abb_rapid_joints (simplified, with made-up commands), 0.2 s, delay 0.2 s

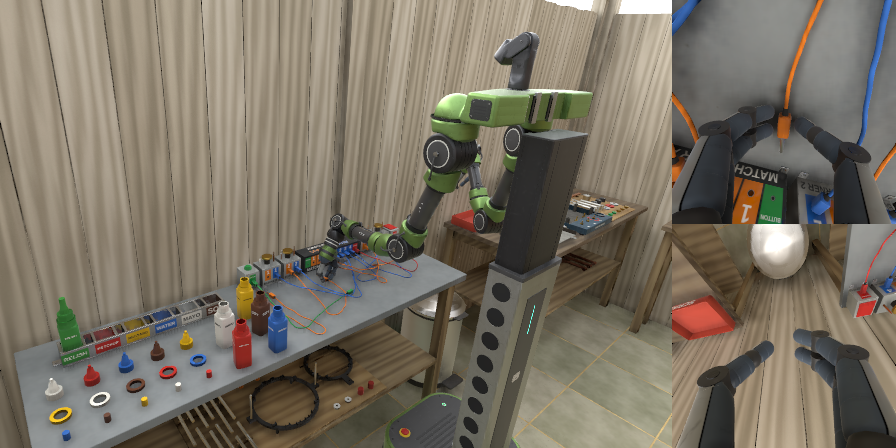R joints 24 12 131 -36 -104 -115, 484 -458 330, 42 -11 -90, 19 98 -3, 22, tips 0 -20 145, 12 19 147, -12 19 147. L joints 1 13 77 -37 -94 -76, 550 289 18, 9 -2 -100, -24 97 -5, 22, tips 0 20 145, 12 -19 147, -12 -19 146. Torso joints 757. Base. Camera -675 1283 902, 71 -60 -38, -63 -78 5
T_ROB_R: MoveAbsJ [23.9,11.7,131.0,-36.3,-104.0,-115.3], v10, fine, tool0;
T_ROB_R: g_MoveTo 21.6;
T_ROB_R: Set_thumb [0.0,-19.9,145.3];
T_ROB_R: Set_index [11.5,18.6,146.7];
T_ROB_R: Set_middle [-11.5,19.0,147.1];
T_ROB_L: MoveAbsJ [0.7,13.3,76.5,-37.3,-94.3,-76.0], v10, fine, tool0;
T_ROB_L: g_MoveTo 21.6;
T_ROB_L: Set_thumb [0.0,19.7,145.0];
T_ROB_L: Set_index [11.5,-18.9,146.6];
T_ROB_L: Set_middle [-11.5,-19.0,146.3];
Set_torso [756.9];
Set_base [0.0,0.0,0.0];

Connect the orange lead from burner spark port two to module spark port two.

T_ROB_R: MoveAbsJ [23.9,11.8,131.0,-36.3,-104.1,-115.3], v10, fine, tool0;
T_ROB_R: g_MoveTo 21.8;
T_ROB_R: Set_thumb [0.0,-19.6,145.2];
T_ROB_R: Set_index [11.5,18.3,146.6];
T_ROB_R: Set_middle [-11.5,19.1,147.1];
T_ROB_L: MoveAbsJ [0.8,13.3,76.2,-37.0,-94.0,-75.9], v10, fine, tool0;
T_ROB_L: g_MoveTo 10.4;
T_ROB_L: Set_thumb [0.0,14.5,145.0];
T_ROB_L: Set_index [11.5,-11.3,146.7];
T_ROB_L: Set_middle [-11.5,-12.6,146.4];
Set_base [0.1,0.0,0.0];
